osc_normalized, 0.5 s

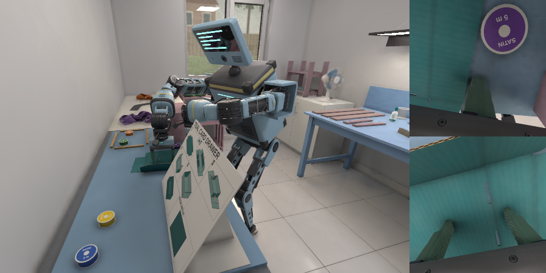R 597 2 26, -1 -1 -100, 86 -50 0, 80. L 395 -60 26, 0 -1 -100, -50 -87 1, 0. Base. Camera 978 799 509, -58 -72 -38, -78 63 1

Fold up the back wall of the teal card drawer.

[-0.001, -0.001, -0.003, 0.000, 0.000, 0.000, -0.46, 0.038, 0.070, 0.051, 0.000, 0.000, 0.000, 0.99, 0.000, 0.000, 0.000]
